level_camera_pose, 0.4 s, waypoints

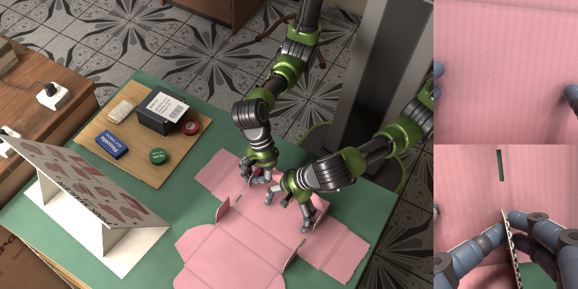R 60 1147 643, -20 98 -7, -77 -11 63, 0, tips 0 -7 144, 12 9 147, -12 11 147. L 150 1170 541, -15 96 -22, -78 2 62, 109, tips 0 62 145, 12 -62 147, -12 -66 145. Base. Camera 1989, -3 83 55, 100 4 0
R515787411480598493423489563000t500500500i500500500m500500500 L538792385485596478422502562109t500500500i500500500m500500500 B500500500

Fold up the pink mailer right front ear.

R515787410481598493423489564022t500487501i500512499m500511499 L538797385486597478422502563107t500500501m500504502
